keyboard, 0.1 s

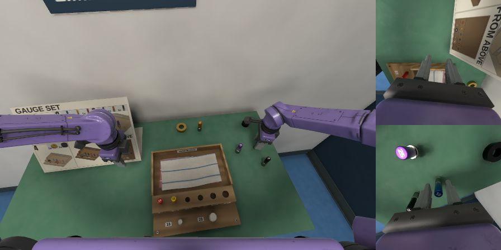R 326 663 379, 0 100 0, 22 0 98, 36. L -239 564 257, 0 100 0, 4 0 100, 36. Base. Head 0 54. Camera 711, 0 81 59, 100 0 0

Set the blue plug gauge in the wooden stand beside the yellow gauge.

R> x36
